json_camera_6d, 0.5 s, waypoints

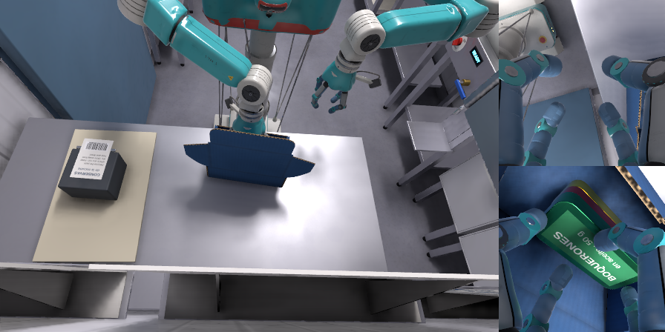R -10 -46 790, -10 63 77, 99 15 1, 93, tips 0 -44 123, 22 0 120, 0 63 123, -21 0 120. L 214 -180 785, -16 51 85, 45 80 -39, 47, tips 0 30 123, 30 0 123, 0 -30 123, -30 0 123. Base. Camera 1649, 8 -45 -89
{"right": {"position": [-0.010, -0.046, 0.790], "rotation": [0.103, -0.761, 0.641, 0.989, 0.145, 0.014], "gripper": 0.093, "thumb": [0.000, -0.044, 0.123], "index": [0.022, 0.000, 0.120], "middle": [0.000, 0.063, 0.123], "ring": [-0.021, 0.000, 0.120]}, "left": {"position": [0.214, -0.180, 0.785], "rotation": [0.876, -0.322, 0.359, 0.455, 0.800, -0.392], "gripper": 0.047, "thumb": [0.000, 0.030, 0.123], "index": [0.030, 0.000, 0.123], "middle": [0.000, -0.030, 0.123], "ring": [-0.030, 0.000, 0.123]}, "base": [0.000, 0.000, 0.000]}

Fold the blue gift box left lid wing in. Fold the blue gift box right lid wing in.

{"right": {"position": [-0.037, -0.098, 0.732], "rotation": [0.068, -0.768, 0.637, 0.992, 0.118, 0.036], "gripper": 0.072, "thumb": [0.000, -0.034, 0.124], "index": [0.030, 0.000, 0.123], "middle": [0.000, 0.048, 0.124], "ring": [-0.030, 0.000, 0.123]}, "left": {"position": [0.185, -0.150, 0.725], "rotation": [0.984, 0.018, 0.180, 0.079, 0.854, -0.514], "gripper": 0.047, "thumb": [0.000, 0.030, 0.123], "index": [0.030, 0.000, 0.123], "middle": [0.000, -0.031, 0.123], "ring": [-0.031, 0.000, 0.123]}, "base": [0.000, 0.000, 0.000]}
